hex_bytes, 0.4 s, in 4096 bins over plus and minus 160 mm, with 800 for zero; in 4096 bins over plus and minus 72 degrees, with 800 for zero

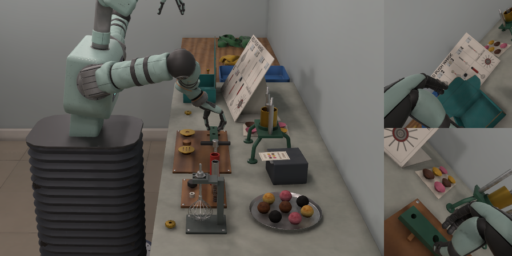R 77 779 1861, 0 100 0, 100 0 -1, 25, tips 13 21 105, 18 58 105, 3 58 105. L -93 437 2321, 0 100 0, -100 0 1, 81, tips 13 10 103, 18 -89 104, 3 -90 105. Base. Camera 827, 0 39 92, 100 1 0

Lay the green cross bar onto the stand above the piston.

80B80E806800800800B21800800800800800800800800800800800800800800800000800800800800800800800800800800800800
